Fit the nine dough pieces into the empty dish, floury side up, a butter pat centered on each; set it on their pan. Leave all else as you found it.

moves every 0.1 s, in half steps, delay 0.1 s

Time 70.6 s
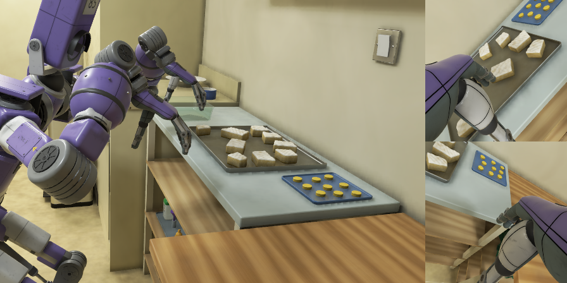C517 R475580496500600500600500503096t515488623i521606624m504606625r487607622e438577436 L481575590500600500400500497096t515512623i521394624m504394625r487393622e439573646

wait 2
Li501500500r500511501
Li502500500m501500500r500542494
Li502500500m502500500r502563467
Lr503550448
Lr503523456
Lr501504479
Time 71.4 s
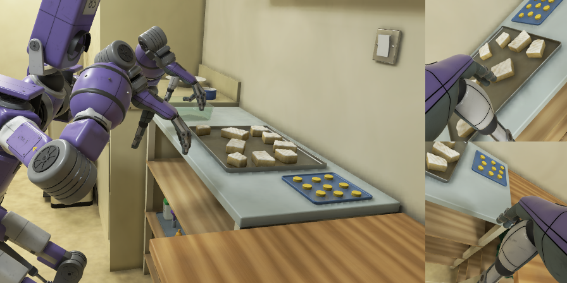C517 R475580496500600500600500503096t515488623i521606624m504606625r487607622e438577436 L481575590500600500400500497096t515512623i523394624m506394625r490460580e439573646

Lr500500492
hold
hold
Ri501500500r500489501
Ri502500500m501500500r500458494
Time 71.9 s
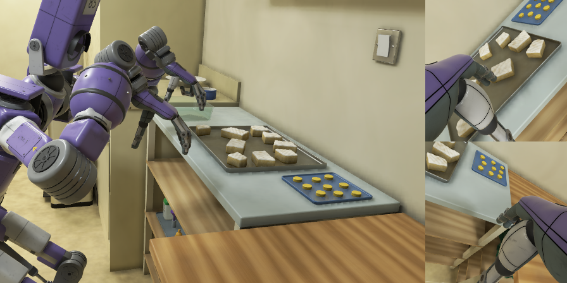C517 R475580496500600500600500503096t515488623i521606624m504606625r487606622e438577436 L481575590500600500400500497096t515512623i523394624m506394625r490460567e439573646

Ri502500500m502500500r502437467
Rr503450448
Rr502478458
Rr501496480
Rr500499493
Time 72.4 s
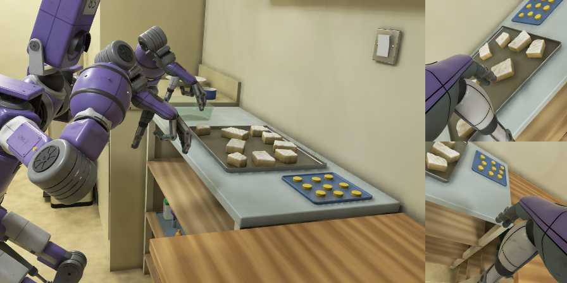C517 R475580496500600500600500503096t515488623i523606624m506606625r490540573e438577436 L481575590500600500400500497096t515512623i523394624m506394625r490460567e439573646

Rr500500495
Rr500501496
R500502500 L500502500
Re495496497 Le496498502
Re490494497 Le493494503
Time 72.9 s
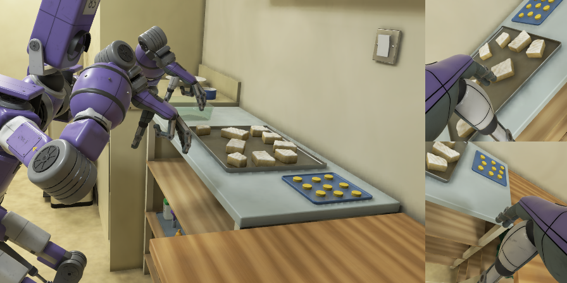C517 R475580496500600500600500503096t515488623i523606624m506606625r490540566e438577436 L481576590500600500400500497096t515512623i523394624m506394625r490460567e439573646

Re489492496 Le491492504
Re487490495 Le490490505
Re485488493 Le490490505
Re484486492 Le487488506
Re484486492 Le484486507
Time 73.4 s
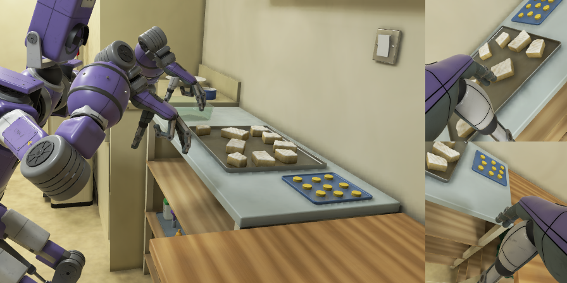C517 R475580496500600500600500503096t515488623i523606624m506606625r490540566e434573434 L481576590500600500400500497096t515512623i523394624m506394625r490460567e436570648

R500502500e481484493 L500502500e484484507
Re479482492 Le484484507
Re479478492 Le481482508
Re477476491 Le481480508
Re477476491 Le481478508
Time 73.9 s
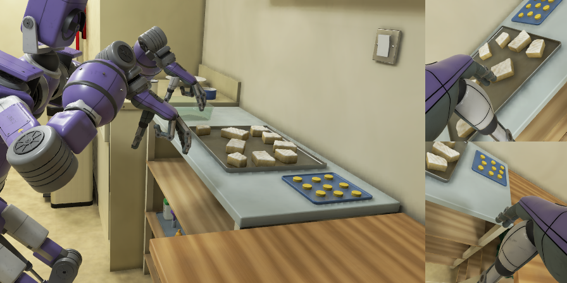C517 R475580496500600500600500503096t515488623i523606624m506606625r490540566e429568432 L481576590500600500400500497096t515512623i523394624m506394625r490460567e432565650

Re479476492 Le481478508
R500502500e481476493 Le483478506
Re481476493 Le484480504
Re480474495 Le484478504
Re480472495 Le481476505
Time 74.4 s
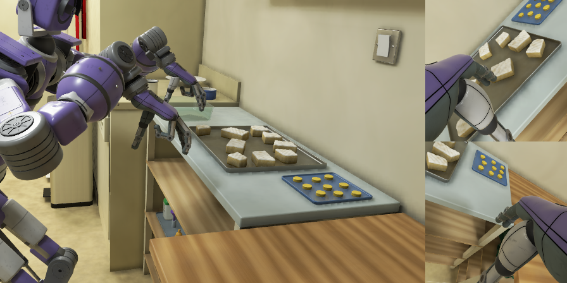C517 R475580496500600500600500503096t515488623i523606624m506606625r490540566e423561430 L481576590500600500400500497096t515512623i523394624m506394625r490460567e427559651

Re480472495 Le481476505
Re481470496 Le482474503
Re481470496 Le482472503
Re480470498 Le482472503
Re480470498 Le482470503
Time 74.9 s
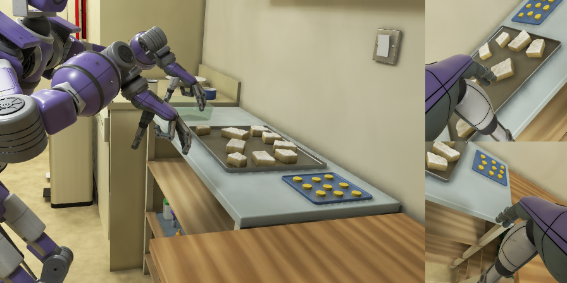C517 R475580496500600500600500503096t515488623i523606624m506606625r490540566e418553429 L481576590500600500400500497096t515512623i523394624m506394625r490460567e422552652

Re482468499 Le483470501
Re482468499 Le483470501
Re483468501 L500500500e482470499
R500498500e483468501 Le482468499
Re485474502 L500500500e485472498
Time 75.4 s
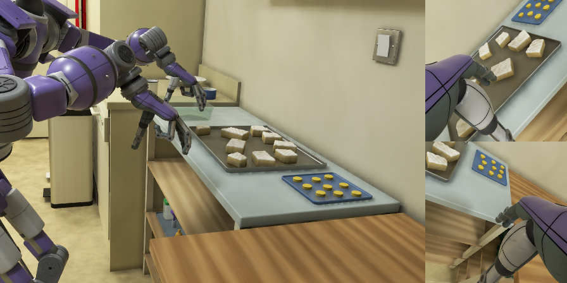C517 R475580496500600500600500503096t515488623i523606624m506606625r490540566e414545429 L481576590500600500400500497096t515512623i523394624m506394625r490460567e417543652

Re489480503 L500498500e489480498
Re492484502 Le492486498
hold
R500496500e495490501 L500496500e496488500
Re496492500 Le496490500
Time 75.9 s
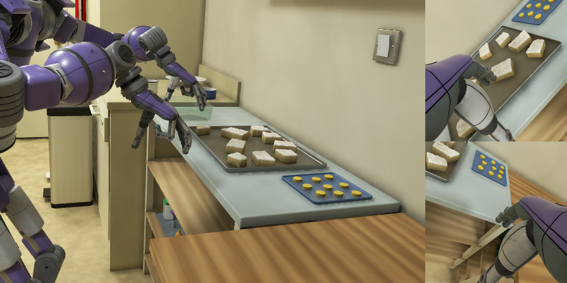C517 R475581496499600500600501503096t515488623i523606624m506606625r490540566e411541430 L481576590500600500400500497096t515512623i523394624m506394625r490460567e415540652

hold
hold
hold
hold
hold
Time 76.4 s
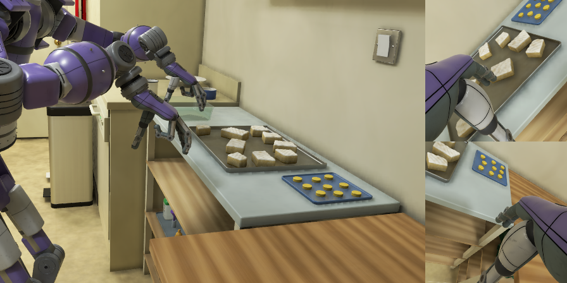C517 R475580496500600500600500503096t515488623i523606624m506606625r490540566e411540430 L481576590500600500400500497096t515512623i523394624m506394625r490460567e415539652

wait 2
R495500504503500502500
R492504509506500506500
R488506516511500509500e501494498
R485506521516500512500e500490496
R479506527521500515500e499486495
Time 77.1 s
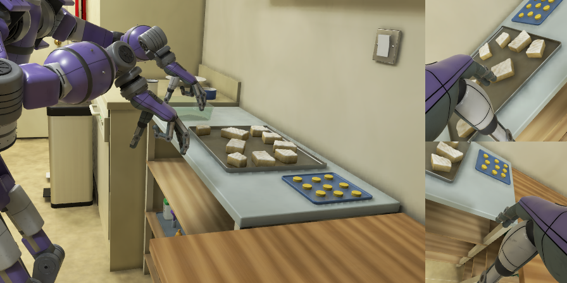C517 R473581498496600505600504503096t515488623i523606624m506606625r490540566e411540430 L481576590500600500400500497096t515512623i523394624m506394625r490460567e415539652

R474506531524502519500e499490497
R471504536528504524500e500488496
R466502540531506526500e500488496
R464496544535510531500e499486495
R462490545539514535500e499484495
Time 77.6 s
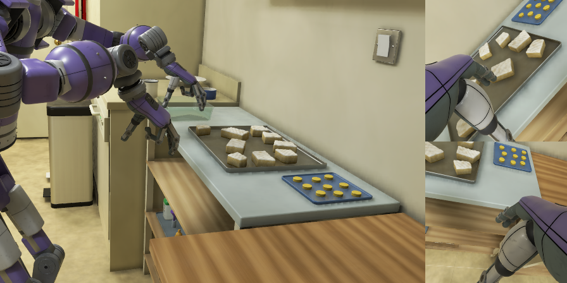C517 R465582508478593528597522503096t515488623i523606624m506606625r490540566e411537429 L481576590500600500400500497096t515512623i523394624m506394625r490460567e415539652

R463482546543516537500e497482493
R465474547545520541500e495482492
R469462547548526545500e495480492
R478454545549532550500e495480492
R488444539550536553500e495480492
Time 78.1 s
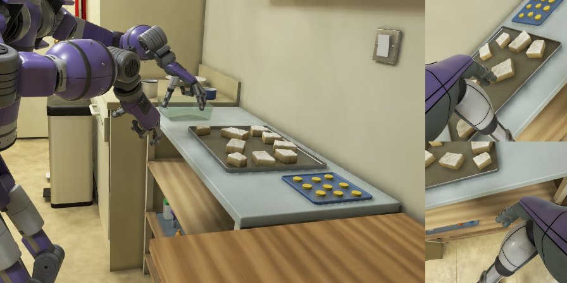C517 R454575522457562566584555503096t515488623i523606624m506606625r490540566e410532427 L481575590500600500400500497096t515512623i523394624m506394625r490460567e415538652

R501438533550540556500e493480491
R517434526552546561500e492478490
R533430515551550563500e491480492
R550430502551556566500e487480490
R566436488552560569500e487482490
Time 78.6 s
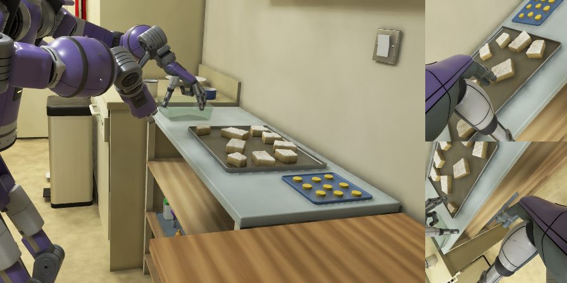C517 R459554532480495598540591513096t515488623i523606624m506606625r490540566e408525425 L481575590500600500400500497096t515512623i523394624m506394625r490460567e415539652

R579442473553564571500e488482493
R589450458554568577500e488482493
R596460441557572583500e488480493
R598478426560574590500e490482494
R595490412568580597500e491478495
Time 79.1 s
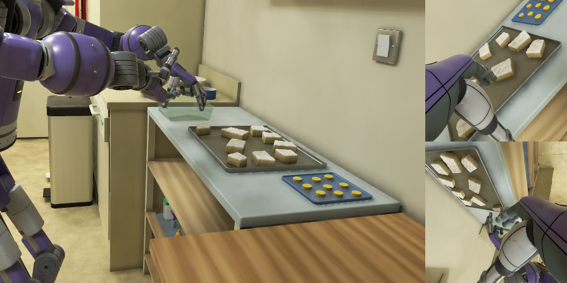C517 R485539520558462572492585552096t515488623i523606624m506606625r490540566e405520423 L481576590500600500400500497096t515512623i523394624m506394625r490460567e415538652

R578508409572580597500
R558520411573576593500
R540528414576574588500
R521536422575572580500e496486500
R505538433571570573500e495478497
